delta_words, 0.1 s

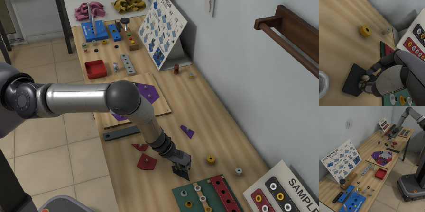R 74 987 711, 0 100 0, 99 0 -16, 9, tips 12 24 105, 13 54 106, 5 37 62, -8 34 55. Base. Camera 1002, -1 68 73, 100 1 0

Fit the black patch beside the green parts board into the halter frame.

R left 1 down 3 near 1 tipaway 0t500500500i500500500m500500500r500500499 B500500500
